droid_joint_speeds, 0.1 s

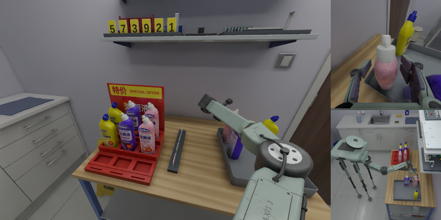R joints 31 103 -94 71 -132 91 90, 972 -103 165, 52 -64 -57, -78 -63 0, 74. Torso joints 618. Base. Camera 241 34 557, 83 33 -46, 37 -93 0

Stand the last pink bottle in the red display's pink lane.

[0.01, -0.07, -0.05, -0.03, -0.05, -0.08, 0.03, 0.38, 0.000, 0.000, 0.000, 0.00]
